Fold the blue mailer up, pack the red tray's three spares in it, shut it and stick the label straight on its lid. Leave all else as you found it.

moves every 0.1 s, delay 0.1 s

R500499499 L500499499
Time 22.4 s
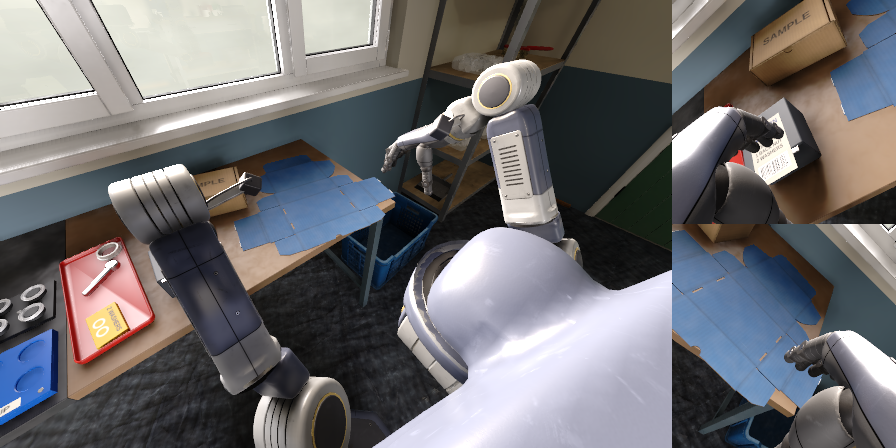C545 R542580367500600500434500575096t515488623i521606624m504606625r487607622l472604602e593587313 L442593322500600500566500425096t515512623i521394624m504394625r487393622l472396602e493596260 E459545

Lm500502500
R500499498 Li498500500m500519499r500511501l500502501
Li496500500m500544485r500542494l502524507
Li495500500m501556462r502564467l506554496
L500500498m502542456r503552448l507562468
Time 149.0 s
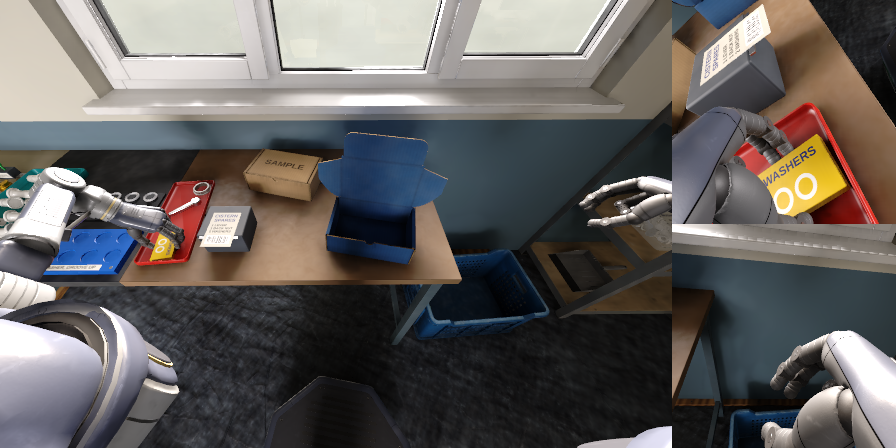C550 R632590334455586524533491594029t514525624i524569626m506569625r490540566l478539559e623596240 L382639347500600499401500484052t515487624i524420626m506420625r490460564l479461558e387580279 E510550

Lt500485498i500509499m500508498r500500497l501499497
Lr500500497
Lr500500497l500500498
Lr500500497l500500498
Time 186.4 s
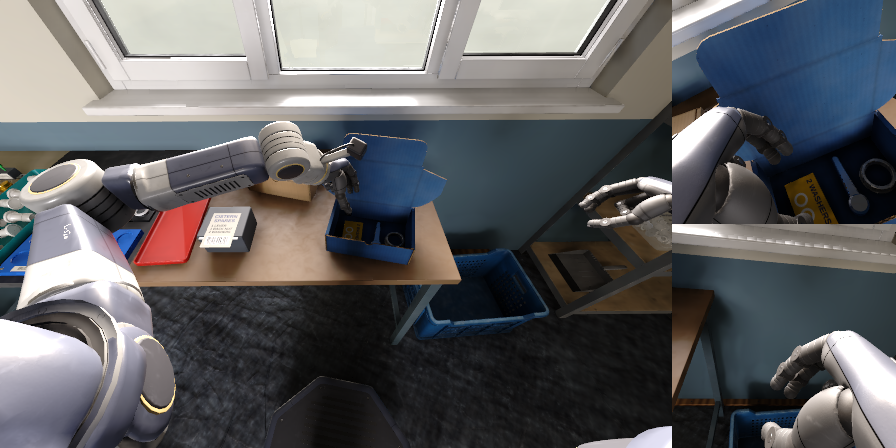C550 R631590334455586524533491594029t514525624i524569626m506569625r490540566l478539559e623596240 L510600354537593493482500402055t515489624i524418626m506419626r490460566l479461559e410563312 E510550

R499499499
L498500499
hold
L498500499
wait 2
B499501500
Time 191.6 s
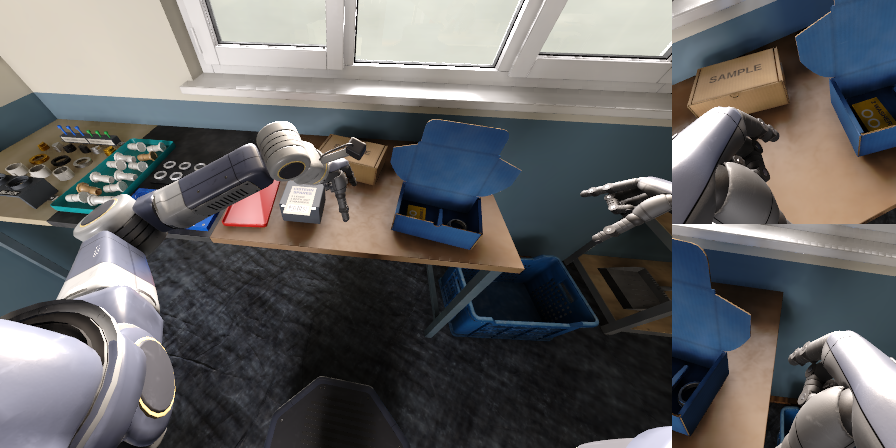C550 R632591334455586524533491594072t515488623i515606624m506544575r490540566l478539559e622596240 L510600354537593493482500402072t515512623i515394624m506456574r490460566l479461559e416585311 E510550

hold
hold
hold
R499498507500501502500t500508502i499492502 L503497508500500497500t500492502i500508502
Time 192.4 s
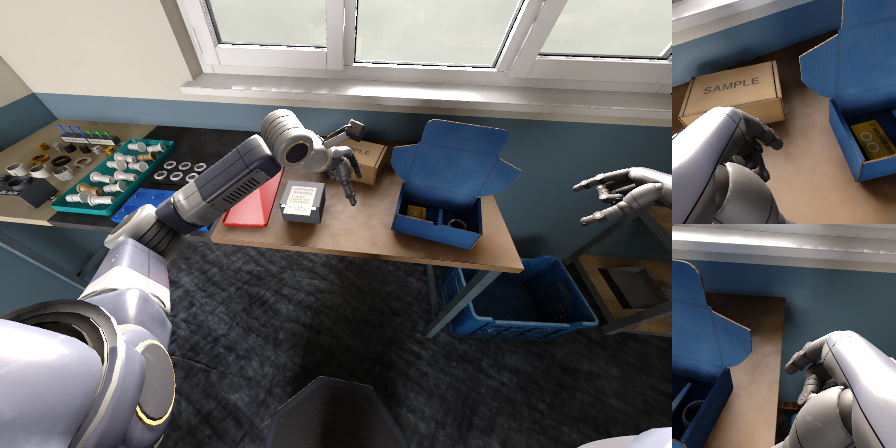C550 R631589346447580526536494593051t515501625i515591625m506544575r490540566l478539559e623593249 L516597367548587491482500402052t515499625i515408626m506456574r490460566l479461559e422586314 E510550

R498495543502504512500t500510500i500488500 L520486550498499485500t500490500i500511500e524496512
R497496540502503511500t500510500i500488500 L520485549498499485500t500489500i500512500e526493513
R497497536502503509500t500509500i500489500 L519485548498499485500t500489500i500513500e530493512
R496499531502503508500t500509500i500488500 L519488544498499486500t500490500i500512500e533493511
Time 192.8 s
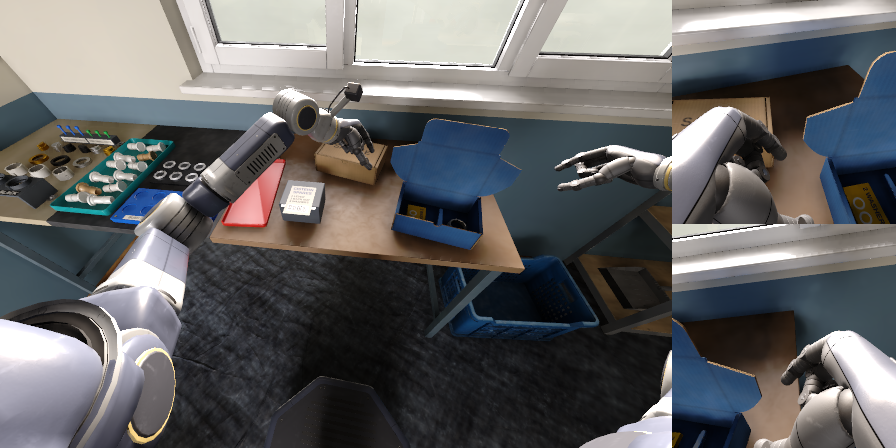C550 R630587364435570531541498591032t515513625i515577626m506544575r490540566l478539559e621588262 L525590389565575488482499402032t515486625i515423625m506456574r490460566l479461559e433584319 E510550

R494501526502502506500t500509500i500494500 L519491539499499488500t500491500i500505500e533492510
R493503519501502504500t500509500i500495500 L517496529499499491500t500491500i500505500
R492505514t500501499i500496499 L516501519500499494500t500498499i500505499
R491506510t500506498i501490498m500500498r500500499l501500499 L515505510t500499500i500503500
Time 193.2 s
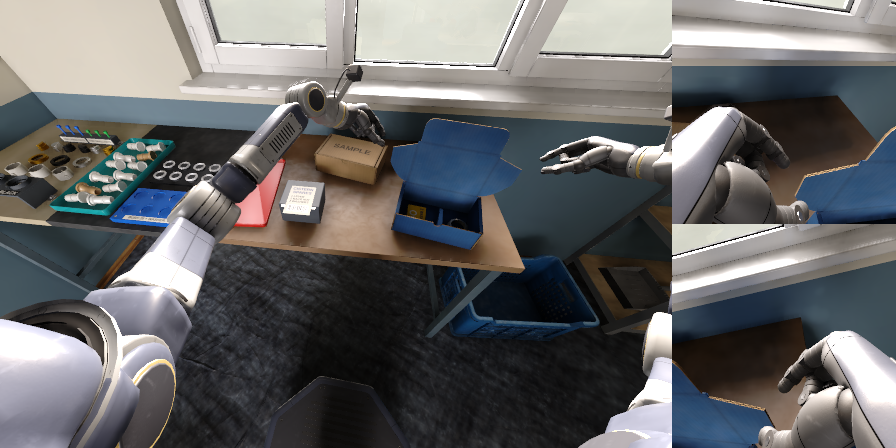C550 R627589374431565533543500590019t515522625i515569626m506543574r490540566l478539559e618586268 L533588402575565487483500401018t515476624i515431625m506456574r490460566l479461559e446581322 E510550

R491507507t500502499i500498499m500500499r501500500l501500500 L513508504t500497499i500503499
R493506505t501509499i501494499m500500499r500500499l501500499 L509506501t501490498i501508498m500500498r500500498l500499498
R495504503t500500501i499504501m500500501r500500501l500500501 L506504500t500499500i500501500m501500500r499500500l500499500
R497501501t500502500i500498500r499500500l500501500 L503502499t500495499i500505499m500500499r500500499l500500499
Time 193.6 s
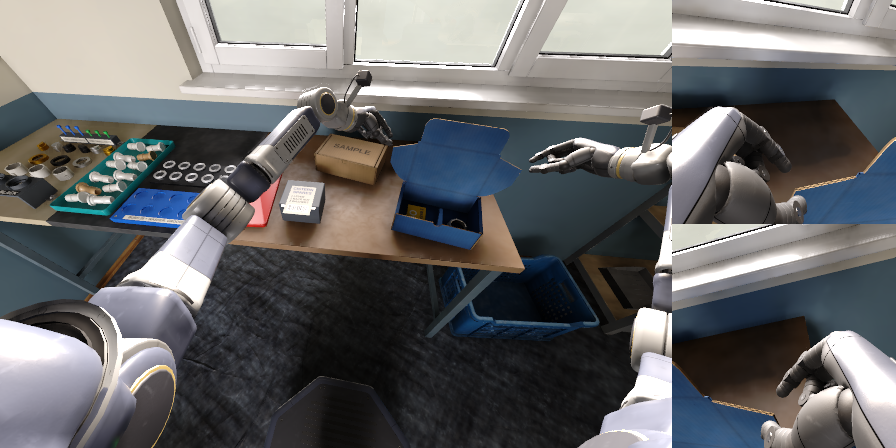C550 R624592377431565533544500590013t515527624i516565625m506543573r490540566l479539559e617588270 L538591404575565487483500401011t516472623i516436624m507456573r490460565l479460559e450581323 E510550

Rt499498501i499504501r500500501l500500501 Lt499504501i499495501m500500501r500500501l500500501
hold
Ll500500501
hold
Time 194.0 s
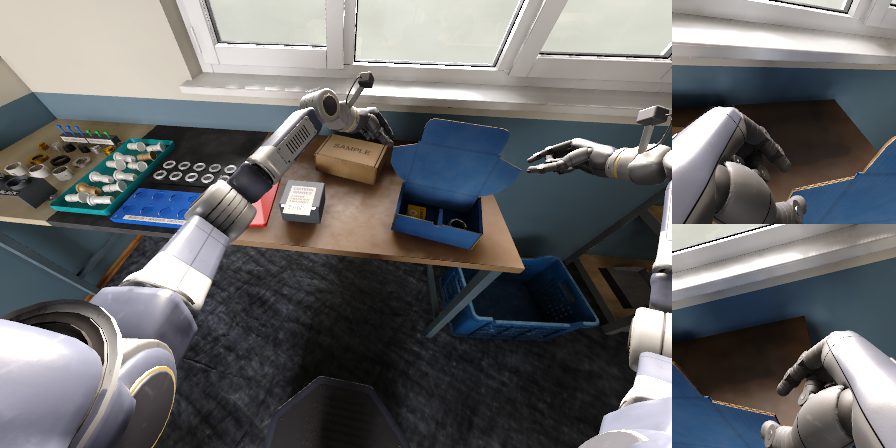C550 R624592377431565533544500590015t515525625i515568625m506543574r490540566l479539560e617588270 L539592404575565488483500401016t515475624i515432625m506456574r490460566l478461559e450581323 E510550

hold
R497500500 L500501498
R495502501501500501500 L502502498
R491505502 L506505498
R489507503e498503501 L509508498499501499500
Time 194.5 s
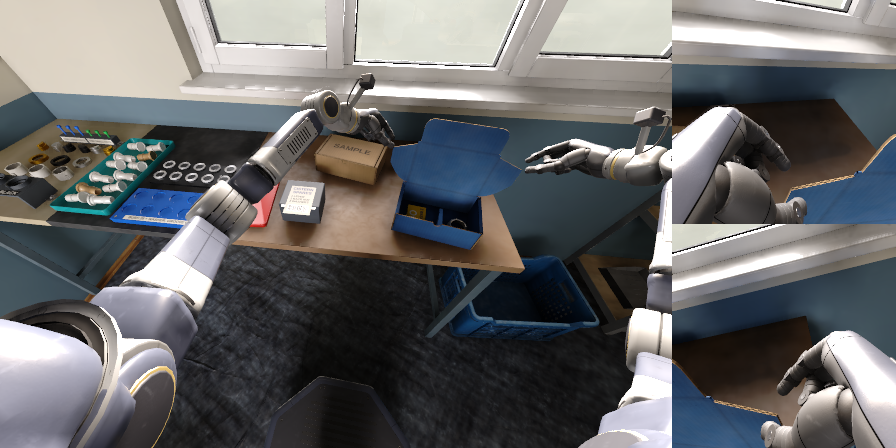C550 R622594378431564534544500590015t515525625i515568625m506543574r490540566l479539560e616589270 L541594404575564487483500401016t515475624i515432625m506456574r490460566l478461559e451581323 E510550

R488508504 L510509497
R489507504 L509508497500500500500
R489507504 L508508496
R490507504 L508507496
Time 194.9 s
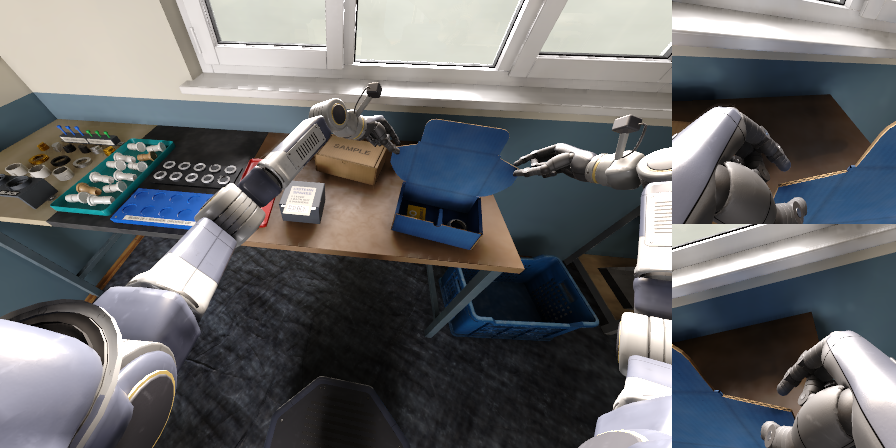C550 R618597380431564534544500590015t515525625i515568625m506543574r490540566l479539560e615592270 L545597403575564486483500402016t515475624i515432625m506456574r490460566l478461559e455583322 E510550

R492505502 L506505497
R495503501 L503502498
L500500499
hold
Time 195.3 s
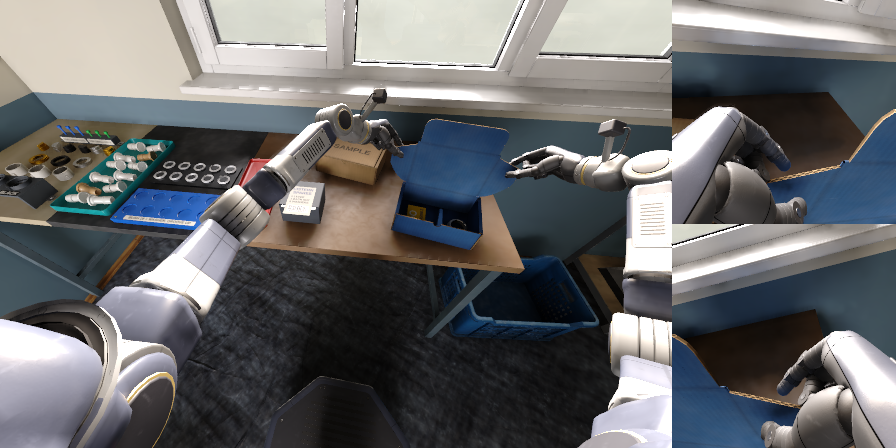C550 R616599381431564534544500590015t515525625i515568625m506543574r490540566l479539560e614593270 L547599403575564486483500402016t515475624i515432625m506456574r490460566l478461559e456583322 E510550

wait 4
L499499498
R498499499
L498499498
hold
hold
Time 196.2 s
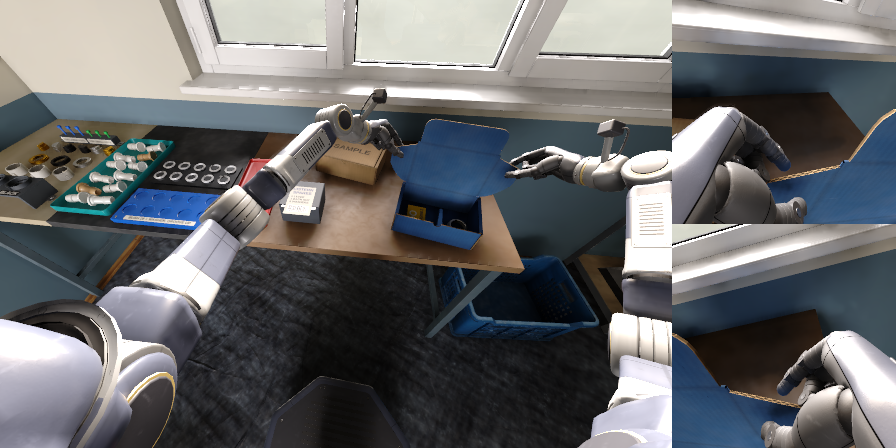C550 R616599381431564534544500590015t515525625i515568625m506543574r490540566l479539560e614593270 L547599403575564487483500401016t515475624i515432625m506456574r490460566l478461559e456583322 E510550

Rt500506500i500496500 Lt500496500i500502500
Ri500495500 Lt500495500i500503500
Rt500506500i500495500
Rt500505500i500495500 Lt500496500i500503500
Rt500505500i500495500 Lt500497500i500503500
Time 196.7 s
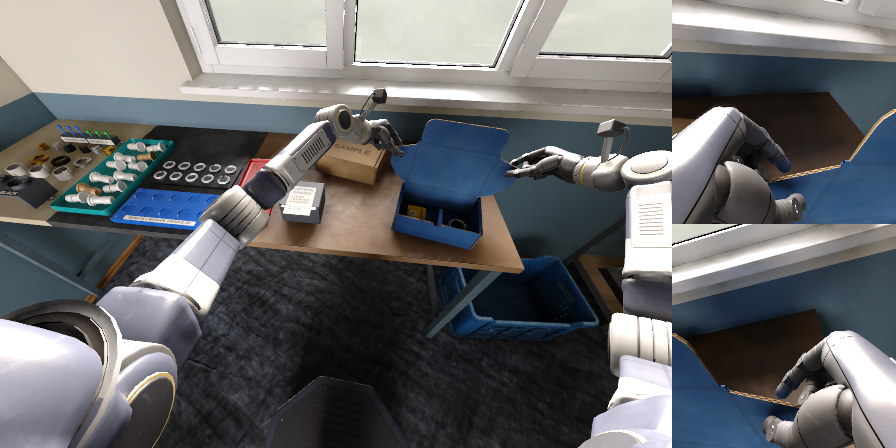C550 R616599381431564534544500590007t515531625i515563626m506543574r490540566l479539560e614593270 L547599403575564487483500402010t515470624i515434625m506456574r490460566l478461559e456583322 E510550

Rt500505500i500495500 Lt500497500i500503500
Rt500505500i501494500 Lt500497500i500503500
Rt500505500i501494500 Lt500497500i500503500
Rt500506500i501494500 Lt500496500i500504500
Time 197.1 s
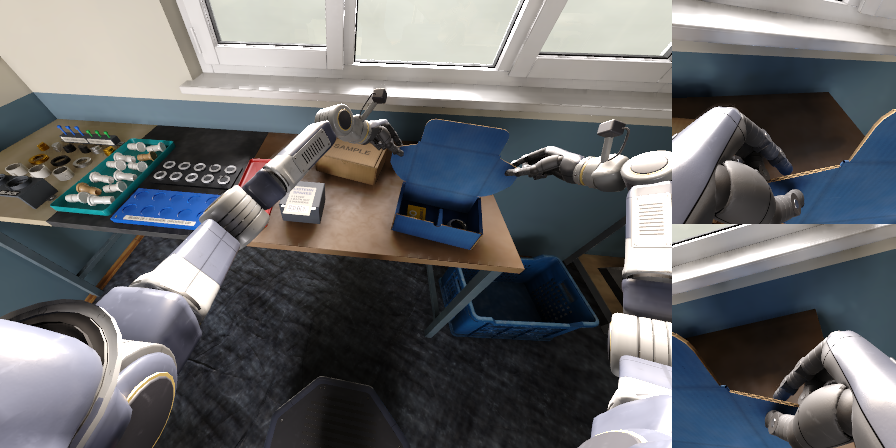C550 R616599381431564534544500590000t515537625i516556626m506543574r490540566l479539560e614593270 L547599403575564487483500402004t515466624i516438625m506456574r490460566l478461559e456583322 E510550

Rt500506500i501495500 L499499499
Rt501506498i501494498r500500499l500500499 Lt500496500i501504500
Rt501511495i502488495m500500497r500500497l500500498 Lt500496500i501504500
Rt502518492i503483492l501500497 Lt500496500
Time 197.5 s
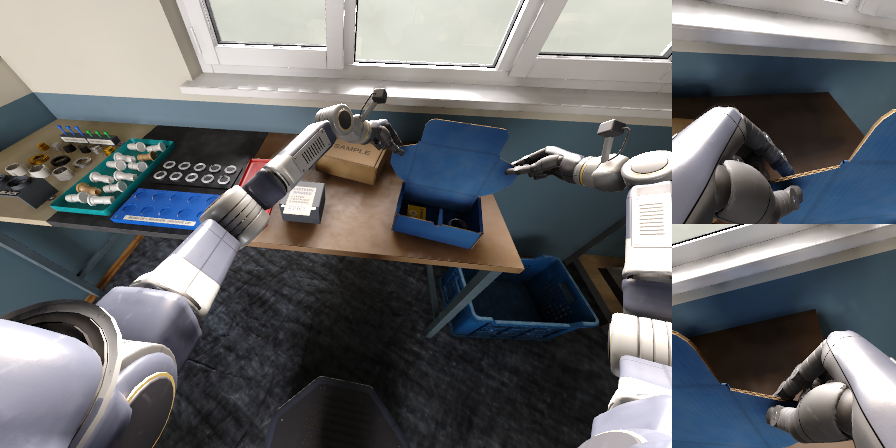C550 R616599381431564534544500590000t515538625i517551626m506543574r490540565l479539559e614593270 L547599403575564487483500402000t515462624i516443625m506456574r490460566l478461559e456583322 E510550

Rt502520492i502486493m500500497r500500497 Lt500496500i500504500
Rm500500497r500500497l501501497 Lt500496500i500504500
Rt501517493m500500497r500500497 Lt499500500i500502500
Rm500500497r500500497l500500498 Lt500494498i501506498m500500499r500500499
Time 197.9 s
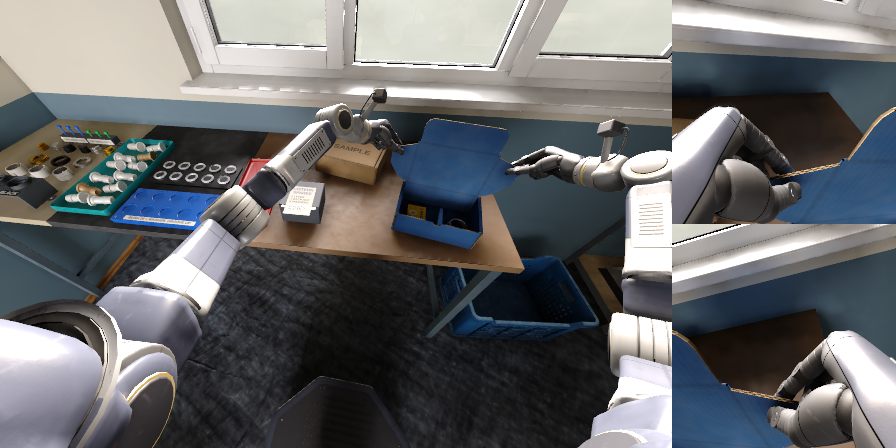C550 R616599381431564534544500590000t515540624i516553625m506544570r490540562l479539556e614593270 L547599403576564487483500402000t515460625i516445626m506456574r490460566l478461559e456583322 E510550

Rt503516494m500500497r500500497l500500498 Lt501487495i502512495m500500497r500500497l501500497
Lt502482493i503515493
Rm500500497r500501497l500501498 Lm500500497r500500497
Lt502483493i503516493m500500497r500500497l501500498
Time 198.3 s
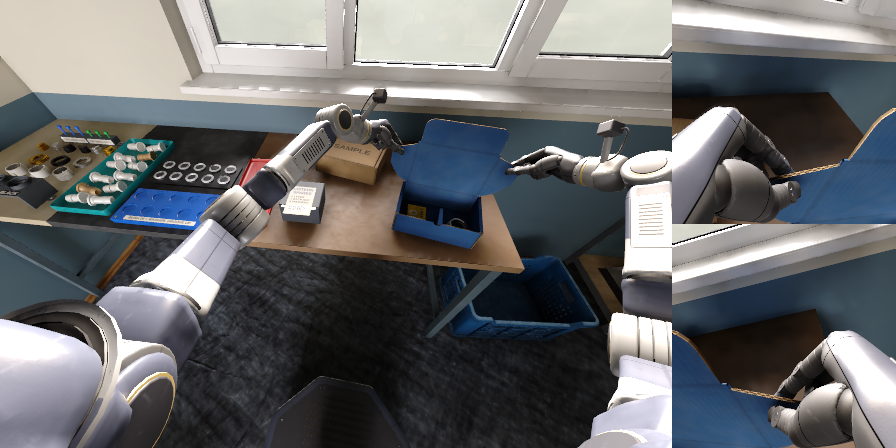C550 R616599381431564534544500590000t515541624i516553625m506544566r490540559l479540553e614593270 L547599403575564486483500402000t516458624i518446625m506456571r490460563l479461557e456583322 E510550

Rm500500497l500501498 Lm500500497l501500498
Lm500500497r500500497l500500498
Rm500501498r499501499l500501499 Lt500484494m500500497r500500497l500500498
hold
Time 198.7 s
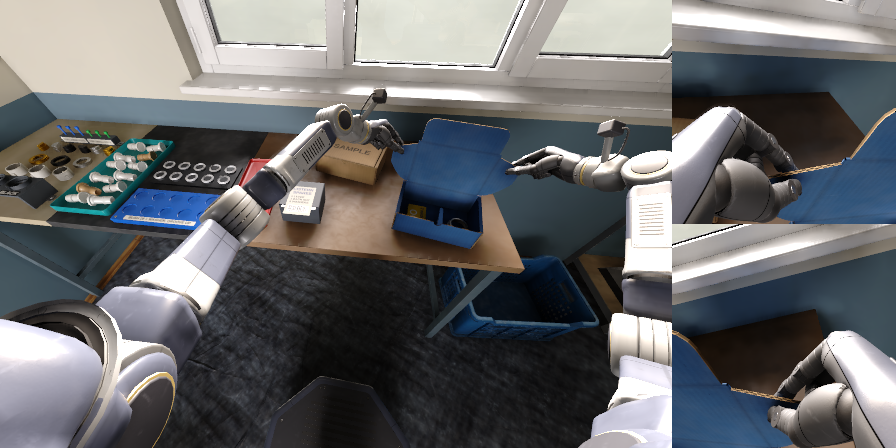C550 R616599381431564534544500590000t515540624i516553625m506544564r490541557l479541552e614593270 L547599403575564487483500401000t517458624i521446625m506456568r490460560l479461555e456583322 E510550

Lm500500497r500499497l500499498
Rr500502499
hold
Lt501484494m500499498r500499499l500499499
hold
R498499498500503500500 L498499498500497500500
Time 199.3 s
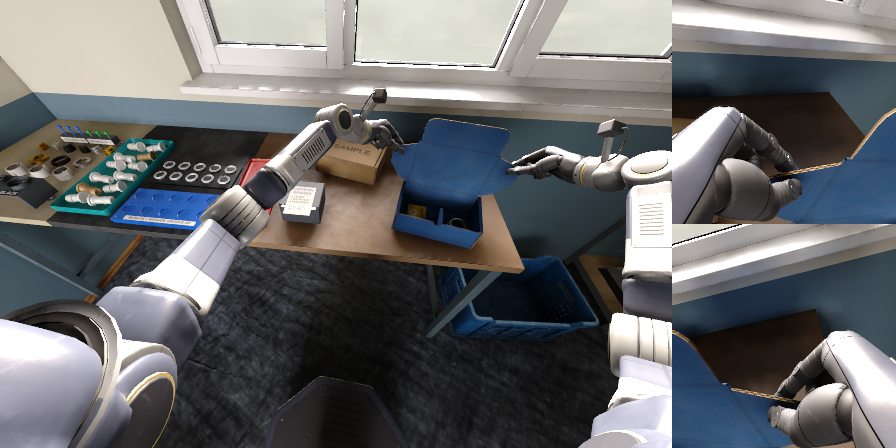C550 R616599381431564534544500590000t515541624i516553625m506545563r490543556l478541551e614593270 L547599403576564487483500401000t517458624i521446625m506455563r490459557l478459552e456583322 E510550

R498499497500507500500 L498499496500493500500r499499499l500499499
R497499494500513500500 L498499493500487500500
R495499492500518500500 L498499491500482500500e486503499
R493498489500520500500 L498498487500481500500
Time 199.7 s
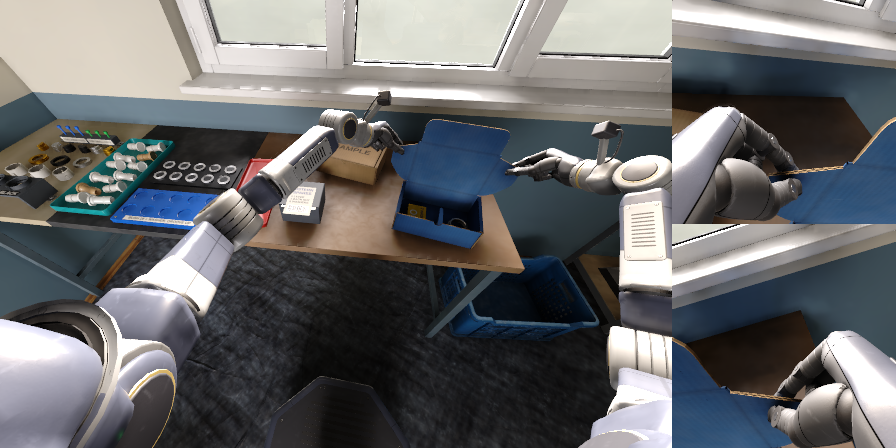C550 R615599379440564548562500578000t514541624i516553625m506545563r490543556l478541551e614599264 L546599401576565503504500400000t517457624i521446625m506455563r490458556l478458551e451585322 E510550

R491498487500519500500 L498499485500481499500
R488499487500517500500 L500499483500482499500
R486499489500516500500e494511492 L502499482500483500500t503485494i498518492r500499500
R483499490499516500500 L506499482500484500500
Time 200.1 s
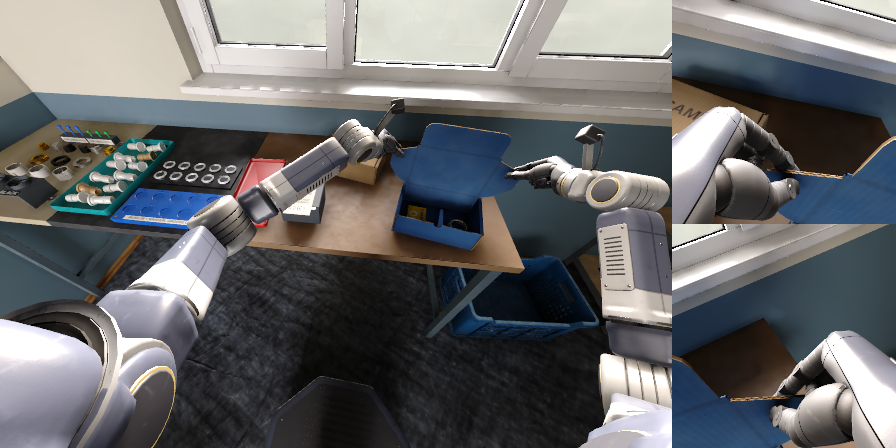C550 R613599374453564561579500561000t513542623i516554626m506545563r490543556l478541551e612605258 L546599396573565521528500404000t514456623i520445626m506455563r490458556l478458551e450588320 E510550

R480499492499516501500t506513495 L509499482500484499500t507487495
R477500495500514501500 L513500482499485499500i503517493
R475500498500512500500t509509497 L517499482499488500500
R475500501500511500500 L519499484500489500500e527494500
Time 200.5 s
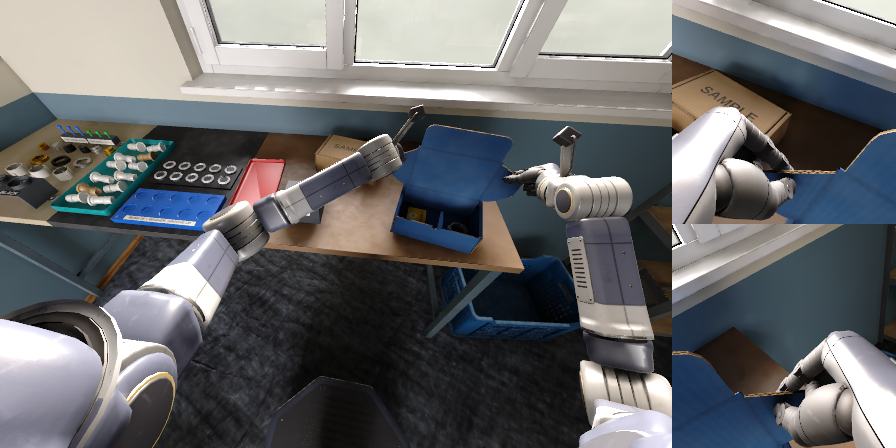C550 R606598372470564571592500540000t512545622i516556626m506545563r490543556l478541551e607610259 L550598390566564539551500414000t516457624i516443626m506455563r490457556l478458551e458590320 E510550

R476501502500511500500 L518500487500489500500e528492500
R479502500500508500500 L514502487499492500500t501487494
R480504498500504501500 L512503484499496499500
R482506494 L508505483t494489495i504523491
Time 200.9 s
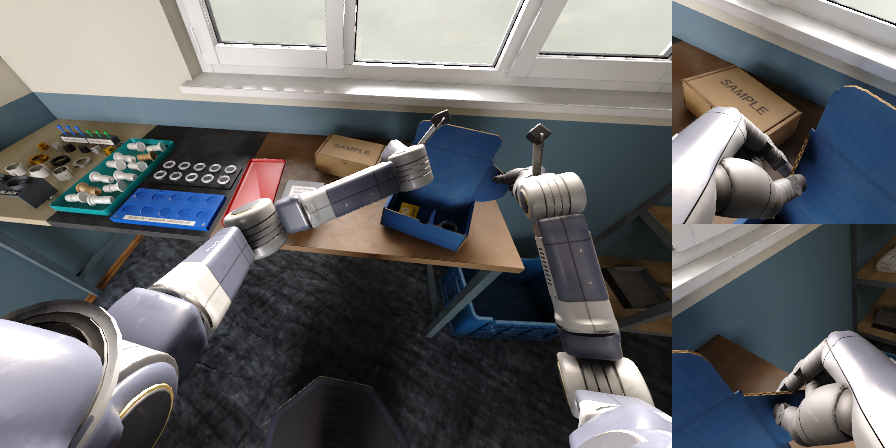C550 R602599371478563574596500529000t512546622i516557626m506545563r490543556l478541551e603612262 L552599387560564547562500421000t523456623i515437627m506455563r490457556l478458551e466588319 E510550

R484509492t509507497i503480492e496506495 L506507481
R486510491499498500500e496506492 L503510482t493491496i505527490
R487513491e494508491 L503511483
R488515492 L503513484t492491496
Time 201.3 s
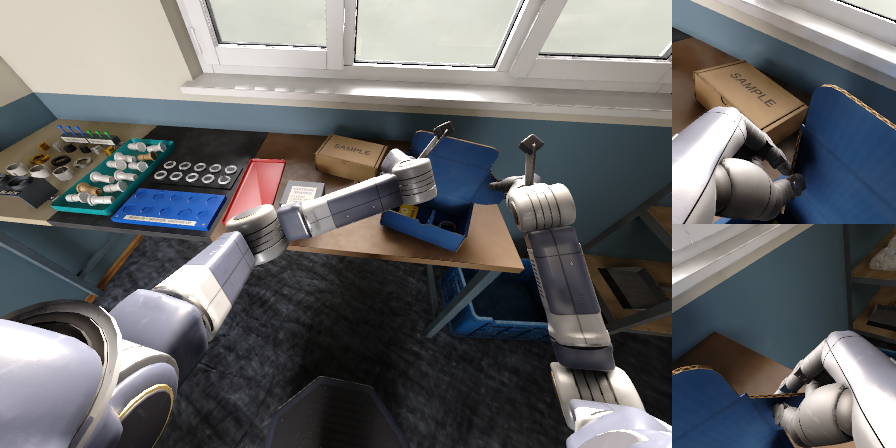C550 R599601366479563575596499528000t513545622i516556626m506545563r490543556l478541551e601615258 L552602382560564548562501422000t522456623i515436627m506455563r490457556l478458551e465591319 E510550

R489517492 L503514484t495486494i505526491
R490519493 L504514486
R491520495t509511496 L504515487
R490522495t504513495 L505515486
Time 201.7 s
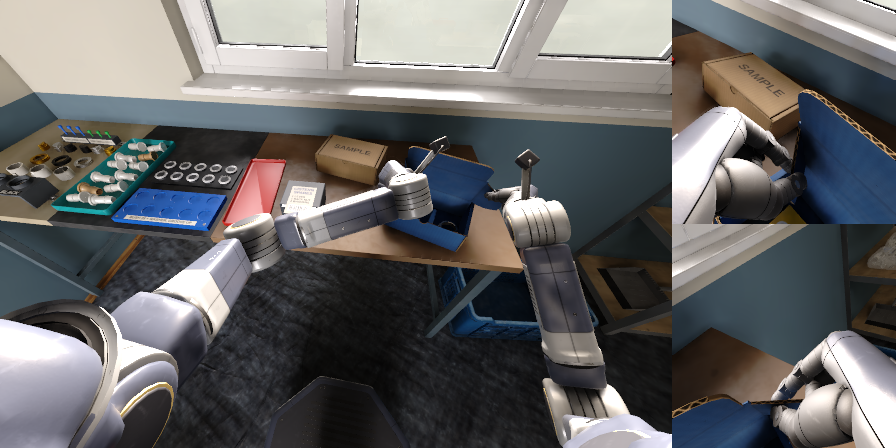C550 R598605362479562575596498528000t514543623i517555626m506545563r490543556l478541551e598620254 L550607378560564549563500422000t525456623i520435628m506455563r490457556l478458551e464595317 E510550

R490525495 L506516486
R490527495 L506519486
R490532495 L506522487t490490496i498528490e497508496
R490538496 L506524488t490491496e497507497
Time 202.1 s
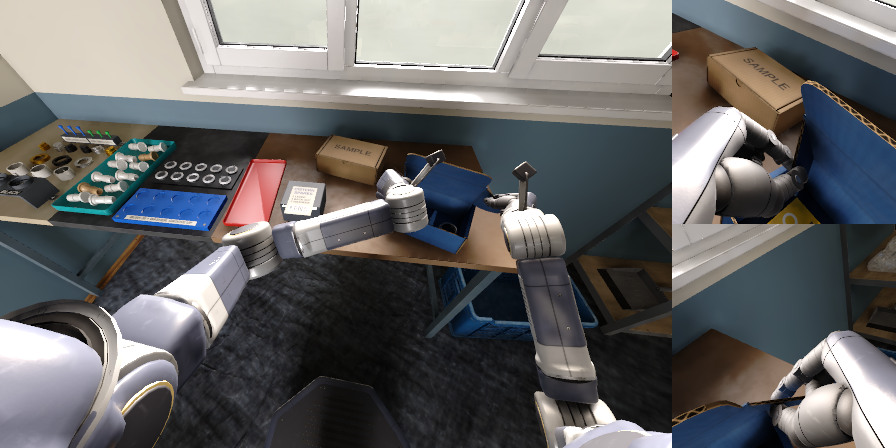C549 R598606360480561577596495529000t515544623i518557626m506545562r490543556l478541551e596623250 L550611375561563549562501422000t527452622i520436628m506455563r490457556l478458551e462599316 E510550

R490544496 L505524491
R502502501500500500500 L502500502500500500500i503521492
hold
hold
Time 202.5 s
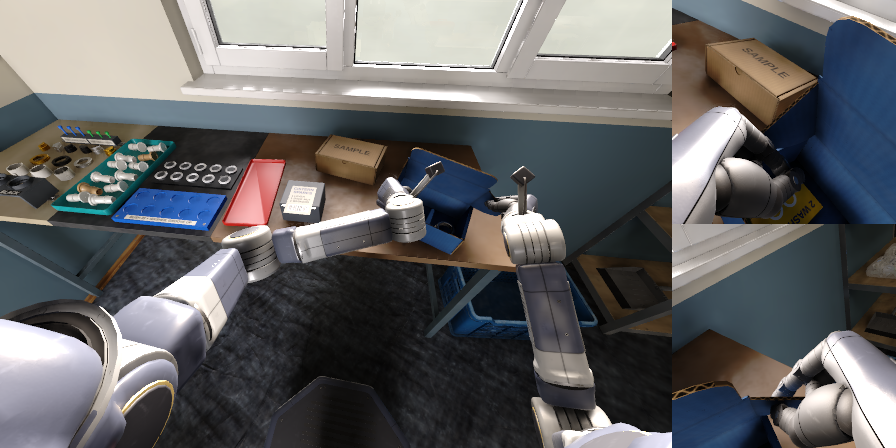C550 R598605359481560578596493529000t513543623i517555626m506545562r490543556l478541551e594623249 L550613374561563549562501421000t525451621i517448625m506455563r490457556l478458551e461599315 E510550

Rt504515494i502483493
hold
Rt504514495
Rt504512496i503486495 Lt494492497
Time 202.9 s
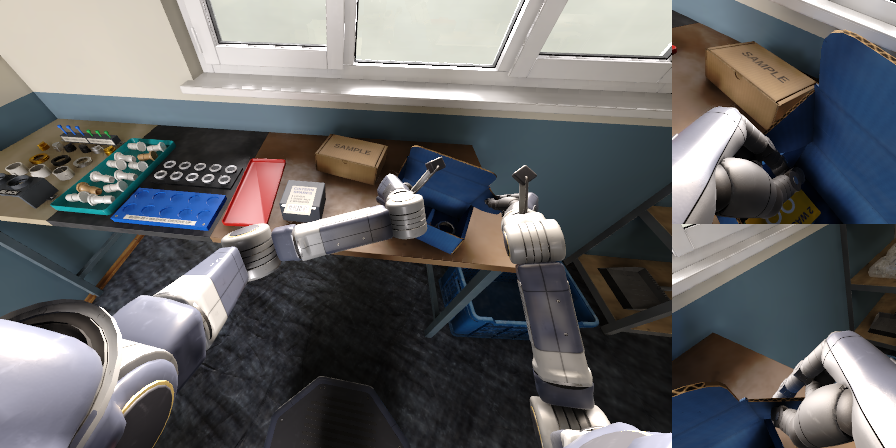C550 R598606359481560578596493528000t513543623i516555626m506545562r490543556l478541551e594624248 L550612373561563548562501421000t525451621i517448625m506455563r490457556l478458551e461599315 E510550

R499503500498499501500t502505498i501494498 Lt493498498i501508496m500500502r500500501l501501501
R500502500498497501500t500499500i500501500 Lt492511501i499496500m500500504r500500504l501502504
R501501500498495501500t500498500i499502500e508495498 L498500499t492523502i498485501m500500507r500501506l500501505
R503500500497494501500t500497500i499503500 L496499498t492524503i497483502m500501509r500502508l501502507
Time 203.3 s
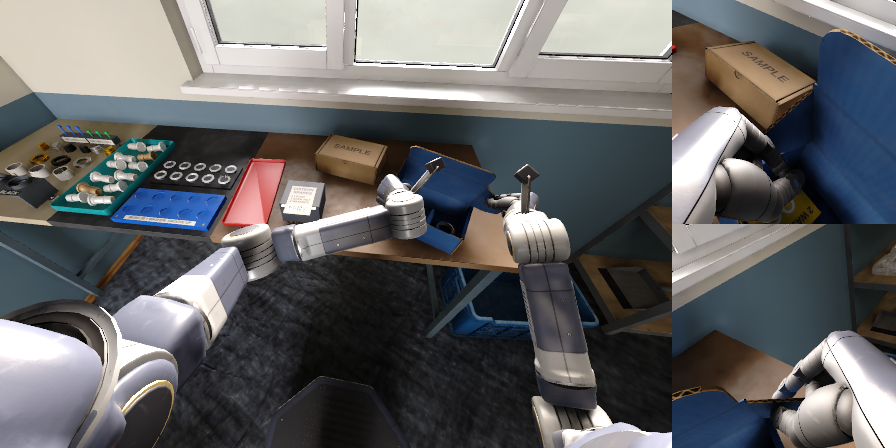C550 R598606359477560576595495532000t513540623i516556626m506545562r490543556l478541551e595623248 L550613373561563548562500421000t520460622i516443625m506455567r490458560l478460554e461599314 E510550

R504499499497493501500t500497500i499504500 L493496495t496516501i498485501l500501505
R503497499498492501500t501489500i499511499m500498503r500498503l500499502 L489494492t498506500i499493500m500501504r500502503l501501503
R502496499498492501500t502488501i499512499m500497505r500499503l501498505 L486492493500501500500t499501500i500498500m500500502r500500502l500500501
R502495500498493501500t502489501i500508500m500500506r500498507l500499504 L483490496500503500500r500500501e482499501
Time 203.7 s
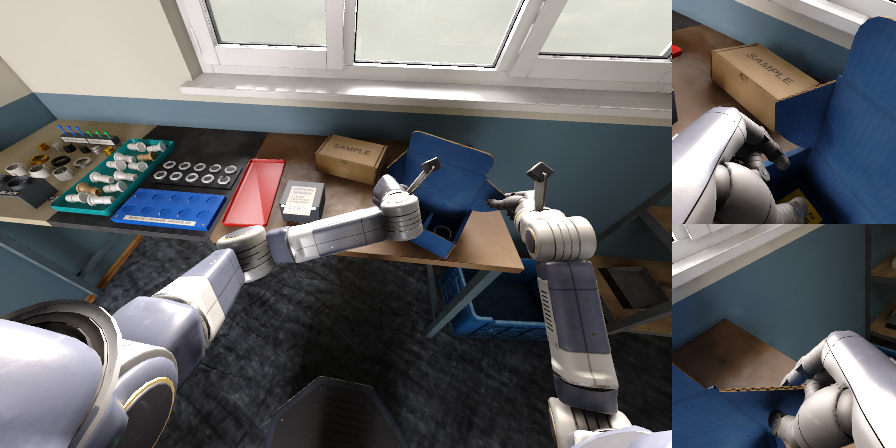C550 R599605359467563570590498544010t514530624i515568625m506542566r490542559l479540554e599620247 L545610371562563548561501421018t516476624i514429626m506456574r490460566l479461559e457600314 E510550

R503495499498493501500i500503500m500500504r500500504l500499502 L480489501500507500500e475498502
R503495499498493501500m500500503r500499502l500500502 L478487506500510500500
R504494497498495501500m500500502r500500502 L477485510499512500500
R506491495499496501500m500500502 L476483512499514501500
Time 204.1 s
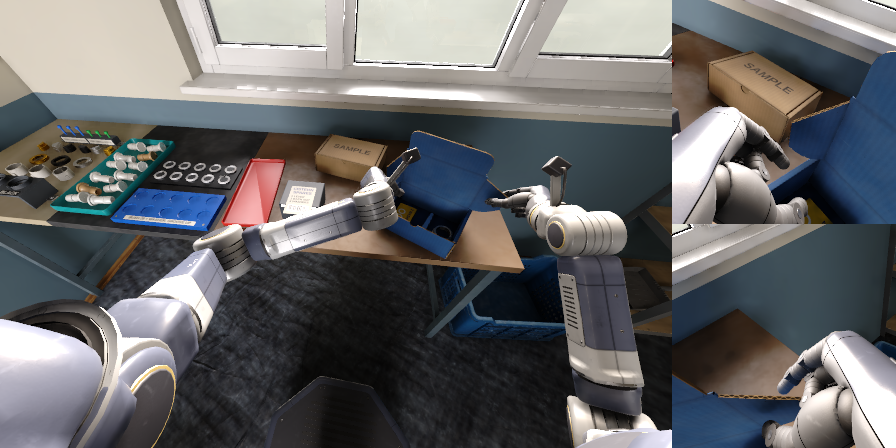C550 R601603358461565566586501551015t515526624i515569625m506543570r490541562l478540556e604617247 L537605373567563539550500414018t515476624i514429626m507456574r490460566l478461559e445600314 E510550

R507489493500497501500m500500502r500500502l500500502 L477483515500514501500e467490499
R508487491500498500500m500500502r500500502 L480483517500514500500e471487501
R508487491500498500500m500500502 L484483520499513500500e478484503
R508488491500498500500m500500502l501500501 L488482522499513500500e485482505
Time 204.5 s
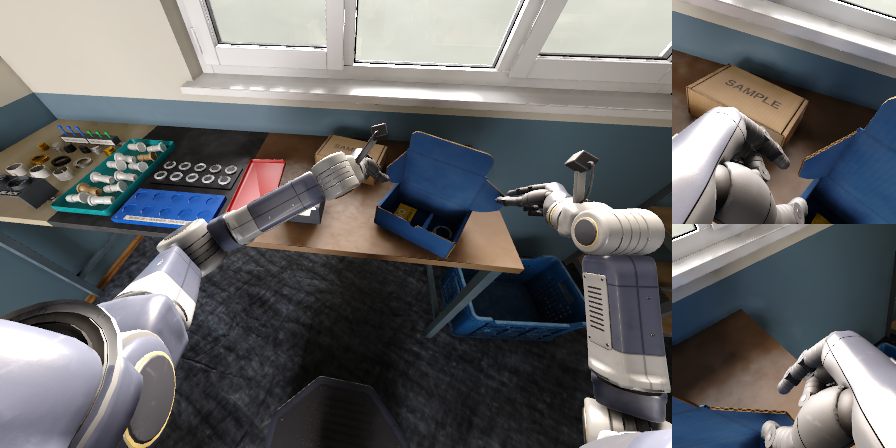C550 R604598355458564564584501554015t515526624i515569625m506543572r490541565l478540558e607614246 L529598380573564524531500405018t515476624i514429626m507456574r490460566l478461559e433595314 E510550

R506490493r500499501 L493484521500511500500t500499501e491483506
R503494495m500501502 L497489518500509500500e497486506
R501497497l500500501 L502496512500506500500e501492504
L507503507
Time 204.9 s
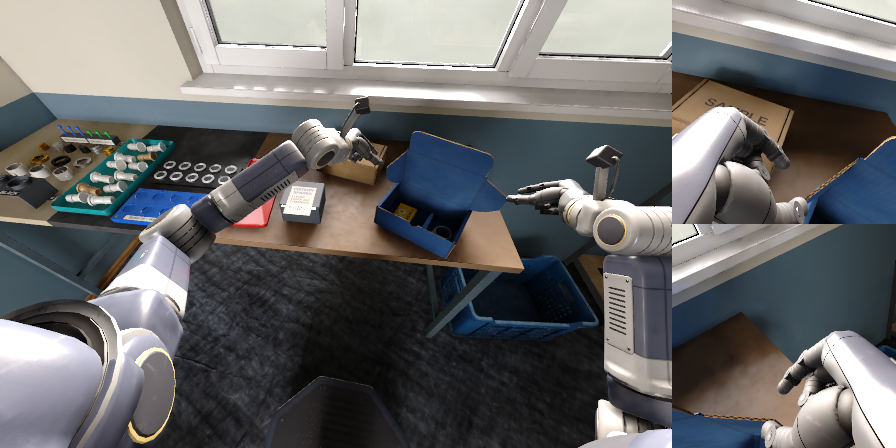C550 R606596353457564563584501555015t515526624i515569625m506543574r490540566l479539559e609613245 L529594388575565513517500402017t516475625i514429626m507456574r490460566l478461559e431589316 E510550

L508507502500501500500
L507506500
hold
hold
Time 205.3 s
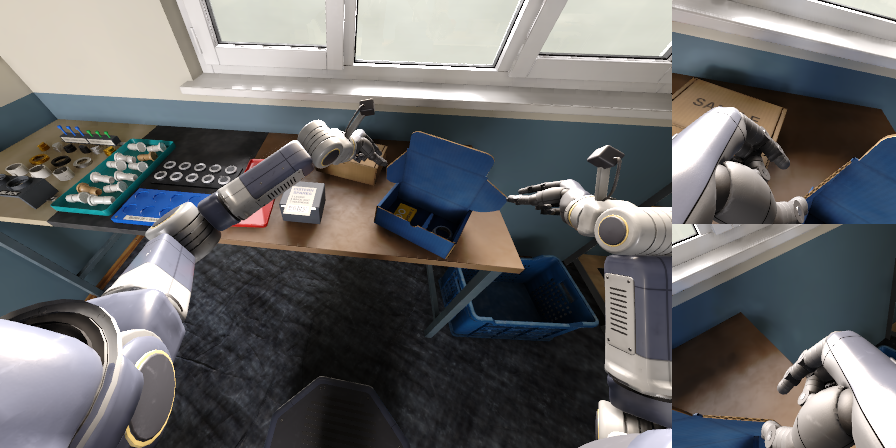C550 R606596353457564563584501555015t515526624i515569625m506543574r490540566l478540560e608613245 L531596389575565512517499401017t516475625i514429626m507456574r490460566l478461559e433589317 E510550

hold
R497500500 L501501499
R495500502500499499500 L504502500501500500500
R492501504501499499500 L508504501
R490503506 L510506501
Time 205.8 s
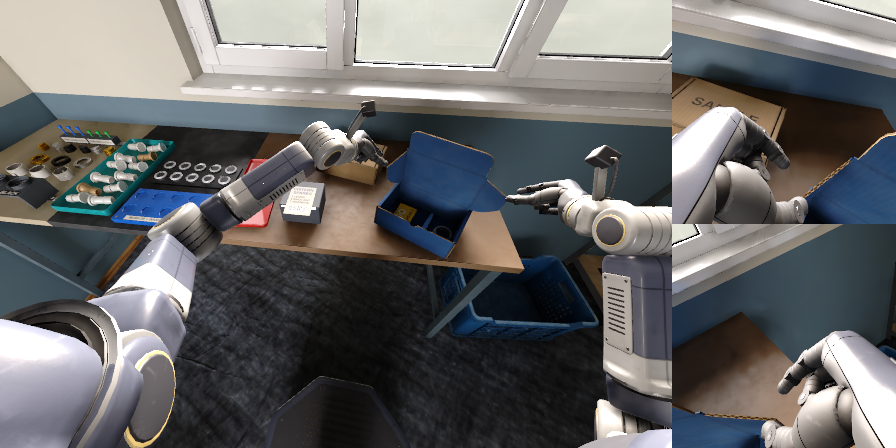C550 R605596354457564563583500556015t515526624i515569625m506543574r490540566l478540560e608614245 L533597389575565513517500401017t516475625i514429626m507456574r490460566l478461559e435590317 E510550

R490506507 L510507501
R492507508500500499500e499500504 L510507500501499499500
R493507507 L510507500
R495506506 L509508501
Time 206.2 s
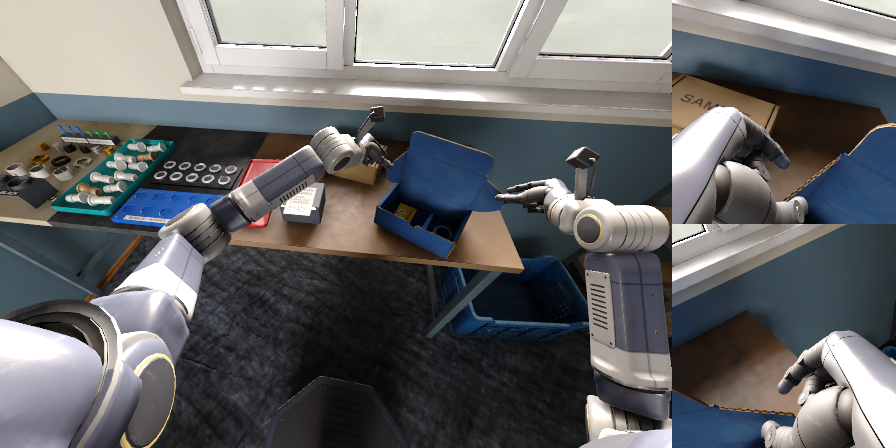C550 R601599357458565563583500556015t515526624i515569625m506543574r490540566l478540560e607614247 L538601390576564514518501402017t516475625i514429626m507456574r490460566l478461559e438591318 E510550

R496504504 L506506500
R498502502 L503503500
hold
L500499499
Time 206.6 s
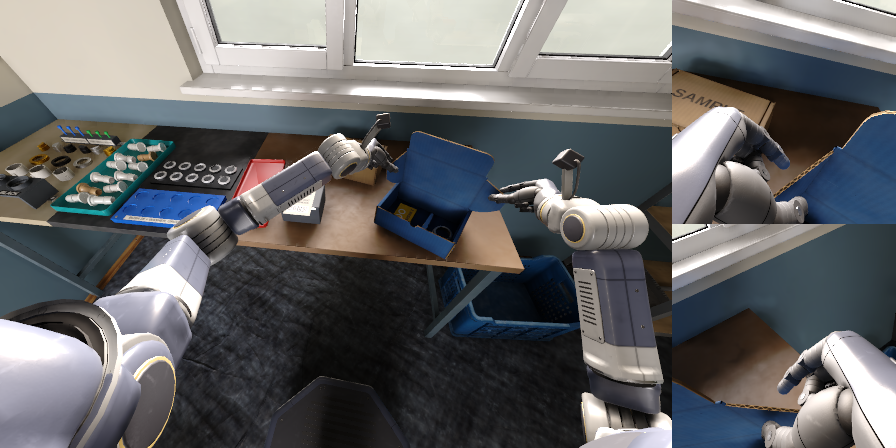C550 R600601359458565564583500556015t515526624i515569625m506543574r490540566l478540560e606615248 L540603390576564514518501402017t516475625i514429626m507456574r490460566l478461559e440592318 E510550

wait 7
Rt501505500i500495500 L500500500t500494500i500507500
hold
Rt500504500i500495500 L499499499i500507500
Rt500504500i500495500 Lt499495500i500507500
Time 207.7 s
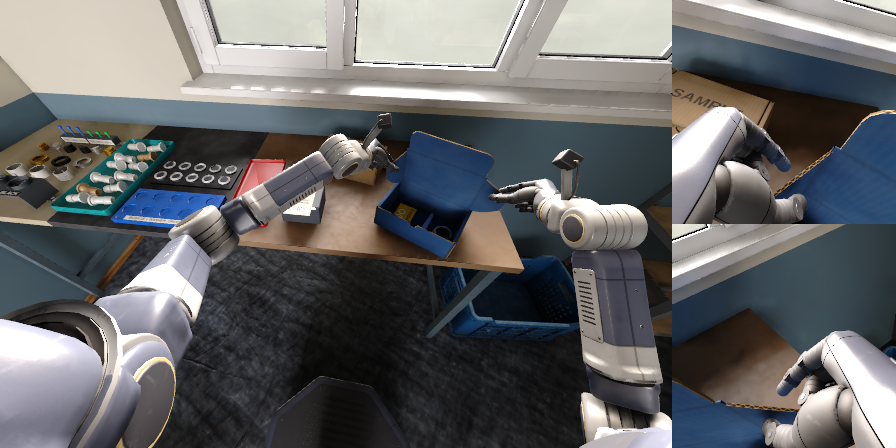C550 R600601359458565564583500556009t515530624i515565625m506543574r490540566l478540560e606615248 L540603390576564514518501402009t516470625i515435626m507456574r490460566l478461559e441592318 E510550

Ri500495500 Lt499495500i500507500
Rt500503500i500495500 Lt499495500i500507500
Rt500504500i501495500 Lt500494499i501508499
Rt500504500i501495500 Lt500494500
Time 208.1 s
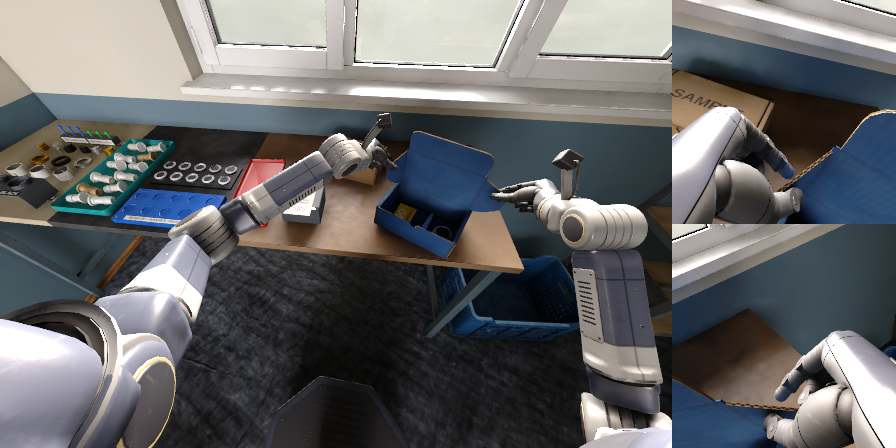C550 R600601359458565564583500556004t515533624i516559626m506543574r490540566l478540560e606615248 L540603390576564514518501402000t515464625i516442627m506456574r490460566l478461559e441592318 E510550

Rt500504500i501495500 Lt500495500i500505499
Rt500504500i501495500 Lt500498499i500505499
Rt500505500i501495500 Lt501492496i502512496m500500498r500500498l501500499
Rt500505500i500496500 Lt501486494i503518493m500500497r500500497l501500497
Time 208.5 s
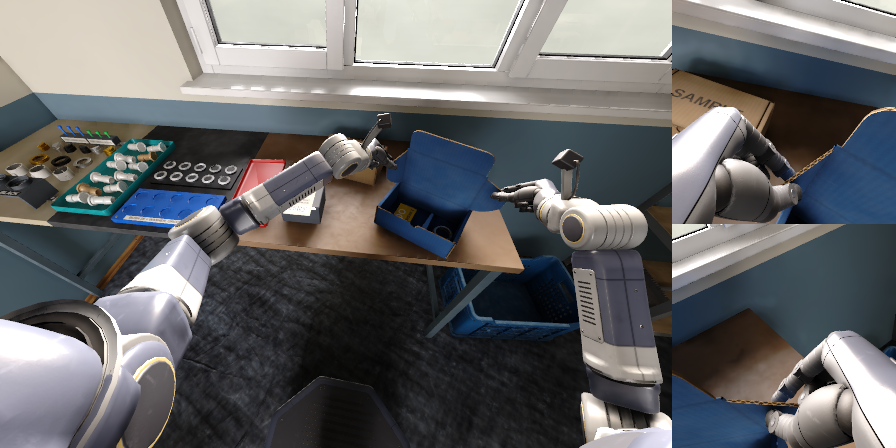C550 R600600359458565564583500556000t515537625i517554626m506543574r490540566l478540560e606615248 L540603390576564514518501402000t515462625i516446626m506456574r490460566l478461559e441592318 E510550

Rt500504498i500495498 Lt502483493i504518492m500500497
Rt501510496i502489495m500500497r500500498l501500498 Lt502482493i503517493m500500497r500500497
Rt502516493i503483492r500500497 Lm500500497r500500497l501500498
Rm500500497l501500497 Lm500500497l501499498
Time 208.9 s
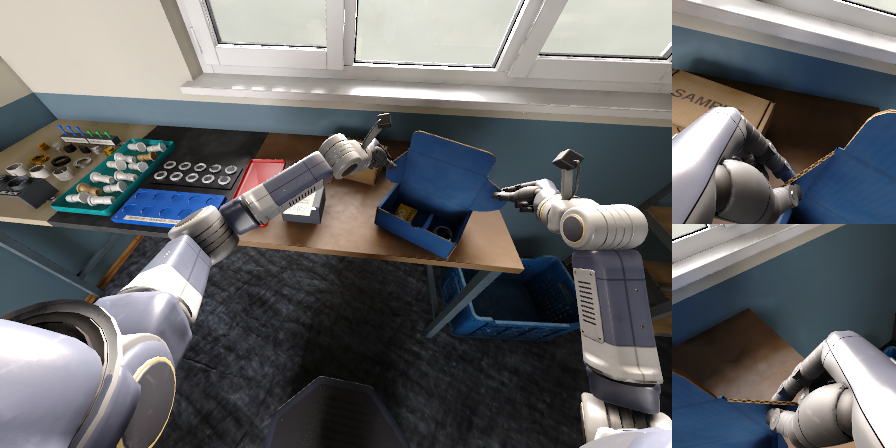C550 R600601359458565564583500556000t515539624i517552625m506544573r490540565l479540559e606615248 L540603391576564514518501402000t515461624i517448626m506456571r490460562l479461556e441592318 E510550

R498499499m500500497r500500497 Lm500500497r500500497l500499498
Rm500500497r500500497l500500498 Li500518492m500500497l500500498
Rm500500497r500500497l500500498 Lm500500497r500499497l500500498
Rm500500497r500500497l500500498
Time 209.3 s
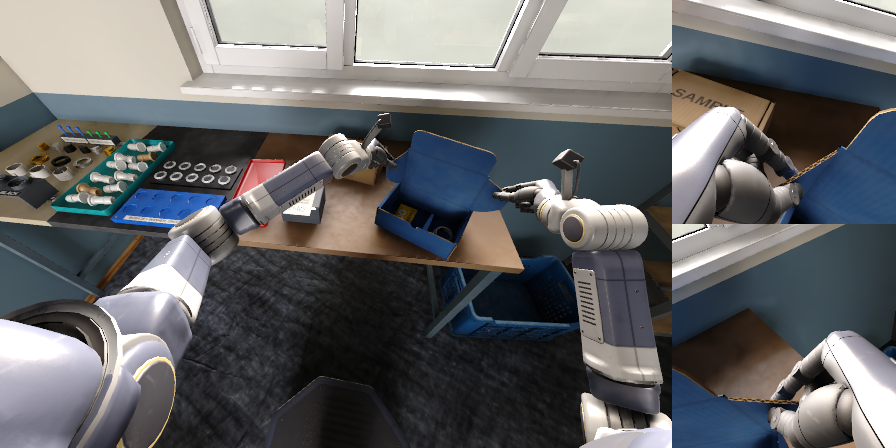C550 R600601359458565564583500556000t515540624i518552625m506544569r490540561l479540556e606615248 L540603391576564514518501402000t517461624i519448626m507456567r490460559l479460554e441592318 E510550

Lm500500497r500499498l500499498
Rm500500497r500501497l500501498
hold
R499499500t503515494m500500497l500501498 L500499498500500500500m500499499r499499499l500499499
R500499502500499500500 L499499497500498500500
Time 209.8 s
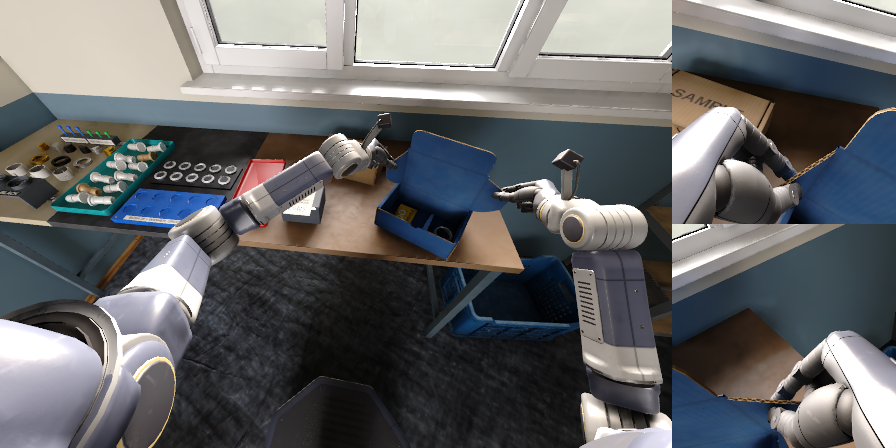C550 R600601359458565564583500556000t515540624i518552625m506544565r490541558l479541553e606615248 L540603390575564514518501402000t516461624i518448626m507456563r490459557l478459551e441592318 E510550

R501499505500497500500m500501498r499501499l500501498 L499499494500495500500
R502499508500497500500 L499499492500493500500e503501500
R502498509501497500500 L499498491500492500500
R502498509501497500500r500501499 L499498491500491500500
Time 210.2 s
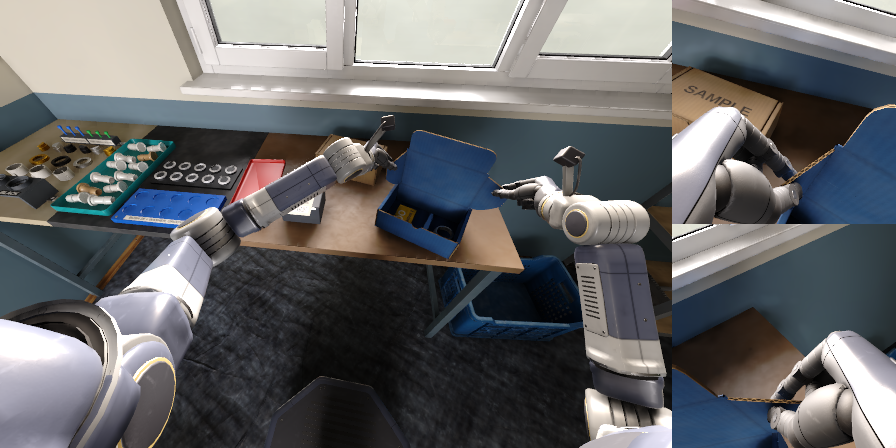C550 R601600362455564562581500559000t515540623i518552625m506545563r490541557l478542551e608613249 L539602388574564522528501404000t516461624i518448626m507455563r490458556l478458551e441593317 E510550

R502499509500498500500 L499498490500490500500
R502498510500499500500 L500498490500490500500
R501498509 L500498490500490499500
R499499508 L501499490500491500500
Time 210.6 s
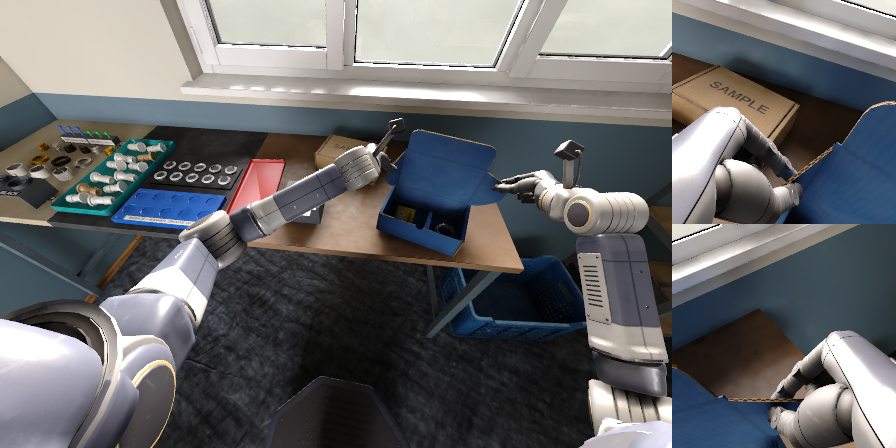C550 R603600366454564561579500561000t515540623i518552625m506545563r490542556l478542551e609611252 L539602385570564532542500409000t516461624i518447626m507455563r490458556l478458551e445595317 E510550

R498499506500503500500t504514495i502483493r500501500 L502499490500491500500
R497499504500506500500 L504499491500492500500
R496499501500509500500e497501506 L505499493500493500500
R495499499500512500500e495503506 L506498495500493500500
